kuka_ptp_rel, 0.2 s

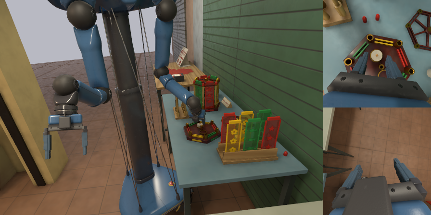R joints 31 -6 129 0 -92 -24, 424 -426 1097, 44 -27 -85, -18 -96 22, 94. L joints 5 -22 93 -29 -88 -57, 205 334 835, -29 46 -84, 84 54 0, 51. Torso joints 845. Base. Camera 995 -378 1447, -79 44 -42, 52 85 -9

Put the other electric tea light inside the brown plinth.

R: PTP_REL {A1 -0.06, A2 0.02, A3 -0.01, A4 -0.04, A5 -0.01, A6 0.04}
L: PTP_REL {A1 -1.60, A2 -0.20, A3 2.63, A4 0.21, A5 -1.37, A6 -2.56}
